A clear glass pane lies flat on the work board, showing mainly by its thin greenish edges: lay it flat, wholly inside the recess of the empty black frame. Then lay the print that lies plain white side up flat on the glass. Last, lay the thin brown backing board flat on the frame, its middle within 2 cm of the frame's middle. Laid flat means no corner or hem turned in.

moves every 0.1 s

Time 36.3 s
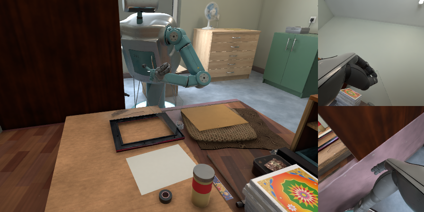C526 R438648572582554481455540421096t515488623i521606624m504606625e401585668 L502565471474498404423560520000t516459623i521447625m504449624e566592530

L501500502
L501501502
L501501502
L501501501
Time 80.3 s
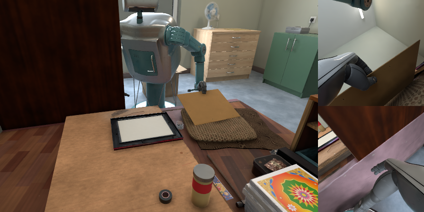C526 R438648572582554481455540421096t515488623i521606624m504606625e401585668 L578622555499533406500594533000t516457622i517446623m504446623e574562615

L498468489492500500500
L496466485493500500500t502477489i503518492
L494466482494501500500e509481500
L493466481494501500500
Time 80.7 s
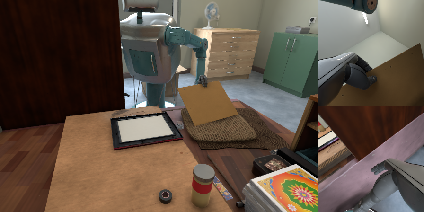C526 R438648572582554481455540421096t515488623i521606624m504606625e401585668 L576607548499524403500597524000t518455621i521444625m504446624e577554616

L493466480494501500500t500480490i499520490
L494467481494501500500
L496479488495501500500
Lt499480490i496518491m500509495
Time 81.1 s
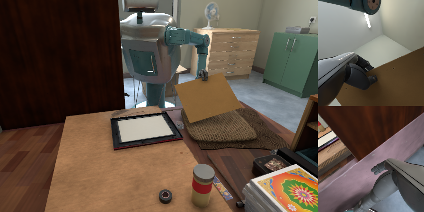C526 R438648572582554481455540421096t515488623i521606624m504606625e401585668 L574596541498518402501598518000t518456622i524445625m504444625e579547616

hold
hold
L490495491498500505500
L481489482496499509500
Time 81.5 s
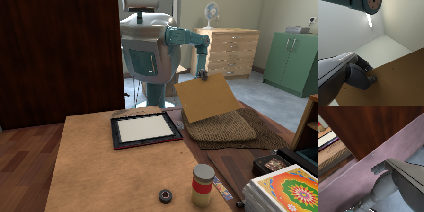C526 R438648572582554481455540421096t515488623i521606624m504606625e401585668 L571595539497516401496599516000t517456621i522444625m503444625e579548616

L477487478495499510500
L477488479496499509500
L472490478497499507500e497513499
L467493477497499505500
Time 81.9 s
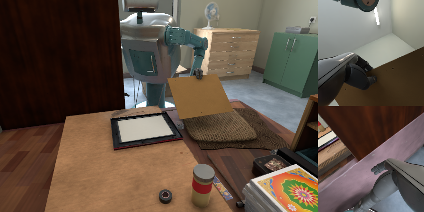C526 R438648572582554481455540421096t515488623i521606624m504606625e401585668 L560590529498511401484598511000t517456621i522444625m503444625e577552616

L461497476
L456500475t500481491i498519491e495530491
L454501475e498532485
L454502475500501500500e492536484
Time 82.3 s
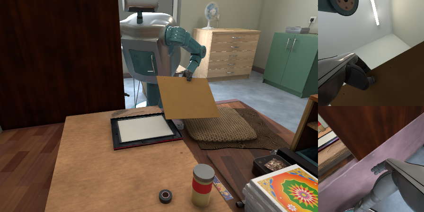C526 R438648572582554481455540421096t515488623i521606624m504606625e401585668 L541590518498510401482598510000t515456622i516444624m503445624e574565613

L454502475i503521490e490538481
L454501475e486538481
L454501475e482539477
L453501475i498519491m501509495e482538474
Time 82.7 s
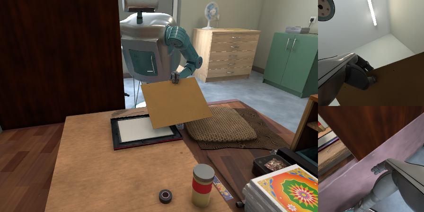C526 R438648572582554481455540421096t515488623i521606624m504606625e401585668 L522591507499510400482598510000t516456622i523445624m504444624e567582605

L454502475e482537468
L455503477e480535465
L457504482e482529465
L461505487e483524466
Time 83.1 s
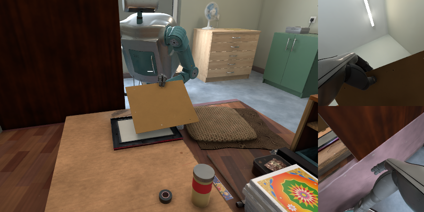C526 R438648572582554481455540421096t515488623i521606624m504606625e401585668 L503592498498510401482598510000t515456622i521445625m504444624e559596591

L463506489e483520467
L464507490e482518467
L468508491e482514471
L473511493e483511475
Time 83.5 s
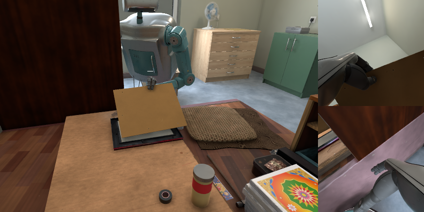C526 R438648572582554481455540421096t515488623i521606624m504606625e401585668 L490595494498510401482598510000t515456622i521445625m504444624e551604578

L481515496e489508479
L489518499500501499500e493504487
L493520503502502498500e497501497
L495520507505502498500e499500503
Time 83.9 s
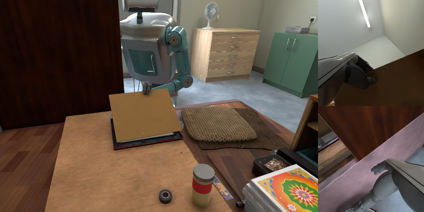C526 R438648572582554481455540421096t515488623i521606624m504606625e401585668 L483603494497512401484598513000t515456622i521445625m504445624e547606572

L496522509508503497500e504499503
L497522510510503496500e507497504
L498523510512503496500e507496507
L497524510513503496500e507497506
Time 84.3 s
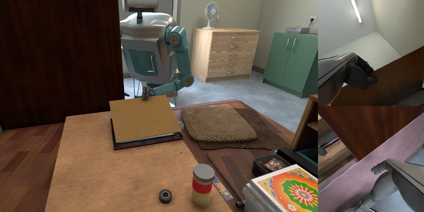C526 R438648572582554481455540421096t515488623i521606624m504606625e401585668 L482614499494528404490595528000t515457622i521446624m504445624e549605574

L498522508512503496500e506498505
L498521506510502496500e503498505
L499521505509501496500
L498519505509501496500t503478489
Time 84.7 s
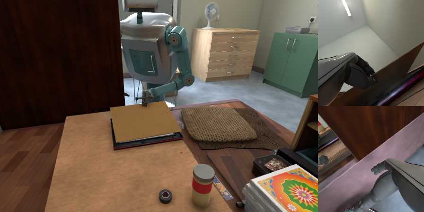C526 R438648572582554481455540421096t515488623i521606624m504606625e401585668 L481624501493542409496591542000t515459623i521447624m504446623e550604576

L499512503506501497500
hold
Lt503475488i499515492m501507496
L500500500501500500500
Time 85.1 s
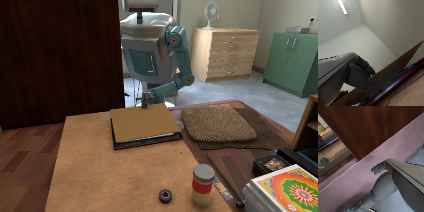C526 R438648572582554481455540421096t515488623i521606624m504606625e401585668 L481626502493545411498589545000t516460623i523448624m504447623e550604577

hold
L500502500502502500500
L500504500503504500500
L500505500503505500500
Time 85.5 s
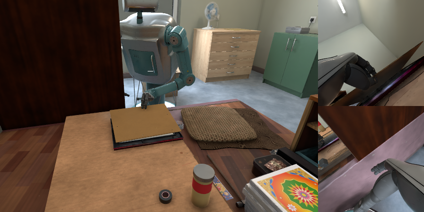C526 R438648572582554481455540421096t515488623i521606624m504606625e401585668 L481627502490546412500589547000t517460623i524448623m505446623e551604577

L500506500503504499500t501481491i497512494m500505497
L500505499505503499500t500493497i499504498m500502499
L499504499507503498500t500501500i500499500m500500501
L498502499508502498500m500499501
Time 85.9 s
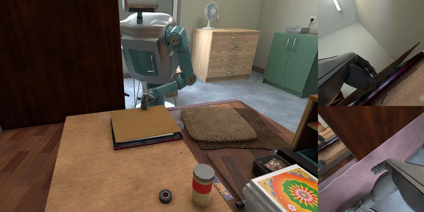C526 R438648572582554481455540421096t515488623i521606624m504606625e401585668 L481629502488551415503586551002t517463623i524447623m505446623e554603577

L498502499508502498500t499499500i500499500m500499500
L498502499508501498500t499499500i500499500m500498500
L498502499508501497500t499500499i500498500m500497500
L498502501508501497500t499507500i501490501m500490501
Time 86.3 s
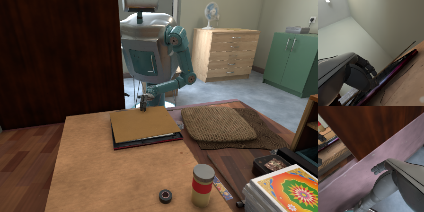C526 R438648572582554481455540421096t515488623i521606624m504606625e401585668 L480630502489562422507579561009t517466624i524443624m504442623e554603579

L498502504507501498500t498503499i500493501m500494501
L497502506507501498500t498509500i498489501m500492501
L497502506507501498500t499511500i497492501m500492501
L497501507505501499500t499511500
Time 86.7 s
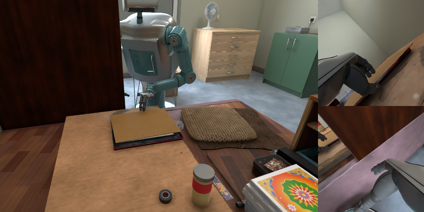C526 R438648572582554481455540421096t515488623i521606624m504606625e401585668 L478631504490570429510572569033t515478624i522430625m504431625e553602582

L497500508503500500500t499508499
L497500508502500500500t500501500
L496499507502500499500t501497500e498501501
L493497504503500499500t501496501e496502498
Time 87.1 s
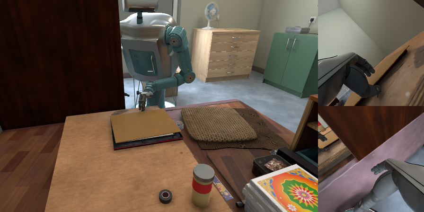C526 R438648572582554481455540421096t515488623i521606624m504606625e401585668 L477631508490572432511569571036t515480624i521429626m504429625e553602584

L490495501503500500500e494503497
L493496501503500500500t500498500e495502498
Lt500499500
hold
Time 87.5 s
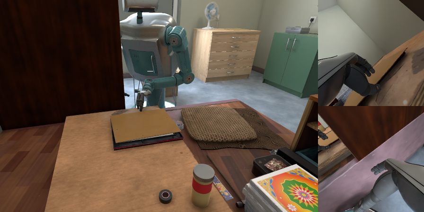C526 R438648572582554481455540421096t515488623i521606624m504606625e401585668 L475630508490574434511567574034t515478624i521429626m504429625e551602584

hold
L512500502
L524500504
L526500502
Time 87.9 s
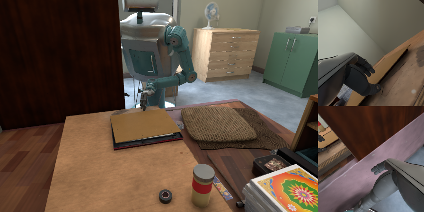C526 R438648572582554481455540421096t515488623i521606624m504606625e401585668 L481630509490574434511567574034t515478624i521429626m504429625e556600584

L520500498
L513500493
L508500491
L505499489
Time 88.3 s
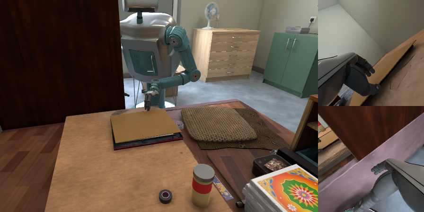C526 R438648572582554481455540421096t515488623i521606624m504606625e400585668 L486630506490574434511567574034t515478624i521429626m504429625e561598583

L504499489
L503500489
L502500489t500499500
L503500489
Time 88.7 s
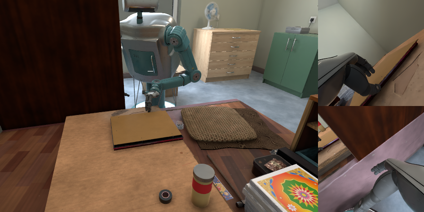C526 R438648572582554481455540421096t515488623i521606624m504606625e401585668 L487630501490574434511567574034t515478624i521429626m504429625e562599580

L503500491
L502500494
hold
hold
hold
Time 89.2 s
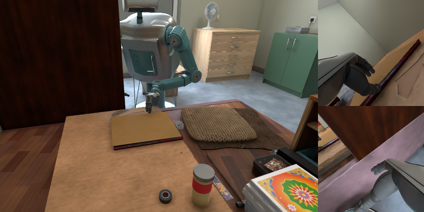C526 R438648572582554481455540421096t515488623i521606624m504606625e401585668 L488630499490574434511567574034t515478624i521429626m504429625e562599579

L499496508t500501500i500498500m500499500
L499490515499500500500t500502500i500497500m500498500
L502481517497500500500t500508500i500492500m500492500
L506473515495500501500t500502500i500498500m500498500
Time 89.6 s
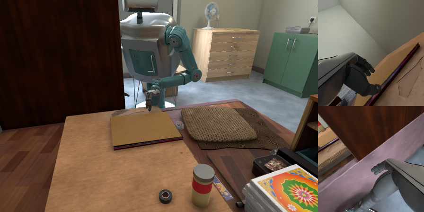C526 R438648572582554481455540421096t515488623i521606624m504606625e401585668 L488625504490573433511568572040t515481625i521425626m504425625e563597582

L511471515493500501500t500506500i500495500m500495500
L515474515492500501500t500502500i500499500m500499500
L521477515492501501500t500507500i500493500m500493500e526481501
L524480514491501502500t500501500i500498500m500499500e530478497
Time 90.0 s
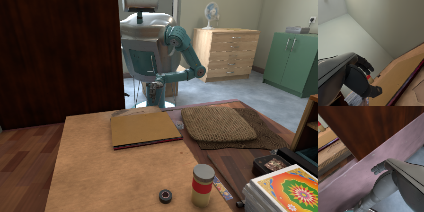C526 R438648572582554481455540421096t515488623i521606624m504606625e400585668 L493615510489567426510575566048t515485625i521422626m504422625e572591585

L526481514490501502500t500506500i500494500m500494500e529476496
L524482514491500501500t500510500i500490500m500490500e526477498
L515489509495500501500t500515500i500485500m500485500
Lt500516500i500484500m500483500
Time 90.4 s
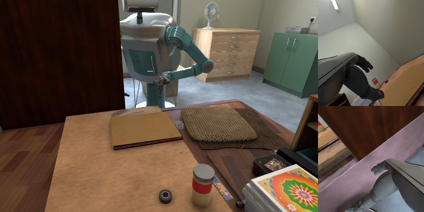C526 R438648572582554481455540421096t515488623i521606624m504606625e400585668 L504606516486556419509583556072t515496625i522409626m504409625e582582584

Lt500516498i500486498m500484500
Li500492498
hold
hold
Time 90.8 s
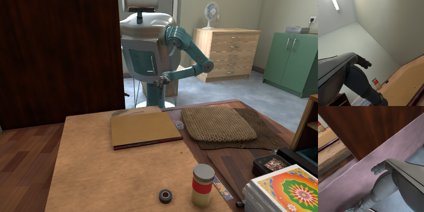C526 R438648572582554481455540421096t515488623i521606624m504606625e401585668 L504606516486556418509583555096t515512623i521398625m504394625e582582584

hold
L501500500
hold
hold
hold
